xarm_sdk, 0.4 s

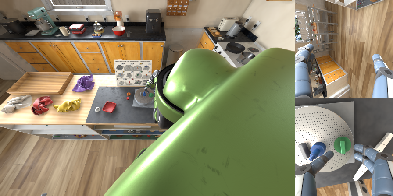R 404 -575 131, -8 -4 -100, -84 -54 9, 46, tips 0 -32 145, 12 31 147, -12 31 147. L 408 407 266, 71 41 -57, -49 -28 -82, 126, tips 0 75 145, 12 -74 147, -12 -74 147. Base. Head -54 56. Camera 75 -59 922, 33 -45 -83, -81 -59 0
right.set_servo_cartesian([403.9, -575.2, 131.3, 175.0, 0.2, -57.4])
right.set_gripper_position(307)
right.move_thumb(0.0, -31.9, 145.1)
right.move_index(11.5, 30.9, 146.8)
right.move_middle(-11.5, 30.8, 146.7)
left.set_servo_cartesian([408.0, 407.4, 266.3, -124.7, 0.1, -60.0])
left.set_gripper_position(850)
left.move_thumb(0.0, 75.2, 145.4)
left.move_index(11.5, -74.1, 146.5)
left.move_middle(-11.5, -74.1, 146.5)
base.move(0.0, 0.0, 0.0)
head.move(-53.8, 55.8)

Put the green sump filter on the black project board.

right.set_servo_cartesian([402.9, -575.7, 117.9, 175.0, 0.1, -57.5])
right.set_gripper_position(190)
right.move_thumb(0.0, -20.9, 145.1)
right.move_index(11.5, 19.9, 146.8)
right.move_middle(-11.5, 19.9, 146.7)
left.set_servo_cartesian([407.4, 407.5, 266.4, -124.7, 0.1, -60.0])
